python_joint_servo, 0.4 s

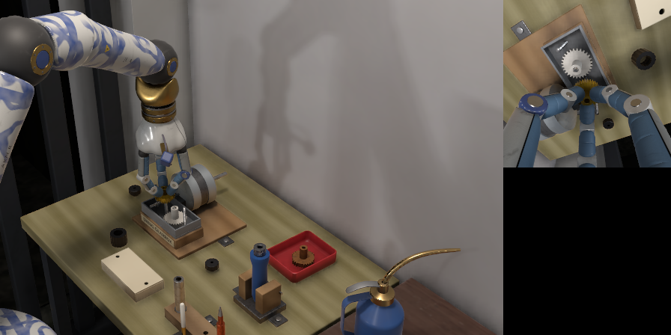R joints -28 35 -2 86 2 59 -103, 523 233 96, -1 0 -100, -62 79 0, 9, tips 0 -12 146, 10 6 147, -11 7 146. Torso joints 430. Base. Camera -40 -891 950, 47 70 -55, 83 -56 0
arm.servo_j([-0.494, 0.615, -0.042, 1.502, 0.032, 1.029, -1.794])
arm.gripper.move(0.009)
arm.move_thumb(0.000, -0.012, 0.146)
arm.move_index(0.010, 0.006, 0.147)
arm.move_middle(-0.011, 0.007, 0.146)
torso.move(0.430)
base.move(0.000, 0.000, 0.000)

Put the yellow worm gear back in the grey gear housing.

arm.servo_j([-0.494, 0.621, -0.041, 1.505, 0.031, 1.020, -1.793])
arm.gripper.move(0.000)
arm.move_thumb(0.000, -0.006, 0.143)
arm.move_index(0.002, 0.001, 0.142)
arm.move_middle(-0.003, 0.002, 0.142)
